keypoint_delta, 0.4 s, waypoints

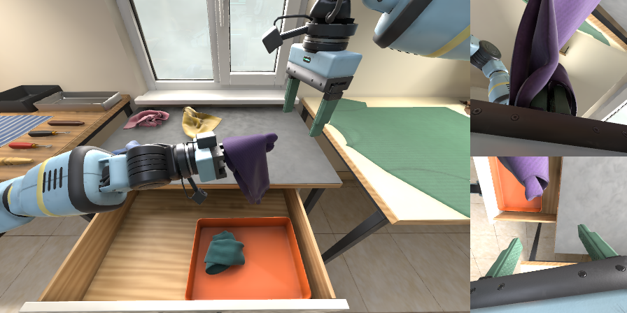R 138 164 297, 0 100 0, -28 0 96, 90. L 39 213 261, 96 -2 28, -27 26 93, 7. Base. Head 0 43. Camera 610, 0 68 73, 100 0 0

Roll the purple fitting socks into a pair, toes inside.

L500509500500500502500484499 B500500500
